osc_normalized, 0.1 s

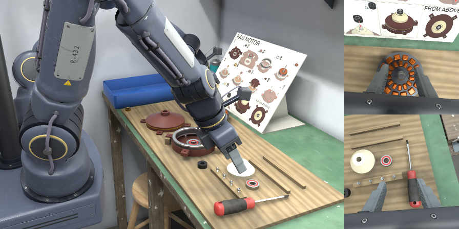R 437 -289 135, 47 -6 -88, -13 -99 0, 54. L 655 148 101, 50 -3 -86, -6 -100 0, 46. Base. Camera 9 -875 568, 38 83 -41, 91 -42 0

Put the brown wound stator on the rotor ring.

[0.000, 0.000, 0.000, 0.000, 0.000, 0.000, 0.02, 0.000, 0.001, -0.047, 0.000, 0.000, 0.000, 0.17, 0.000, 0.000, 0.000]
